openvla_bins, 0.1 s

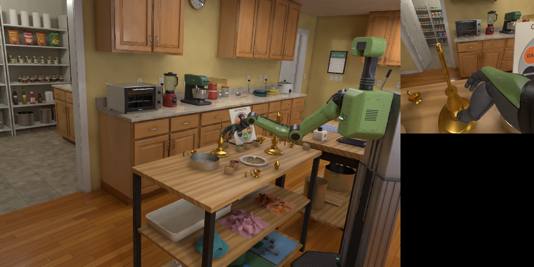R 169 27 1946, -58 81 -1, -37 -26 89, 60, tips 15 9 125, 24 84 125, 7 84 125, -10 41 66. Base. Camera 640, 5 -96 -26

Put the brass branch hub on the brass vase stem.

135 115 126 127 134 119 176 128 125 128 128 132 128 128 132 128 128 128 128 128 128 128
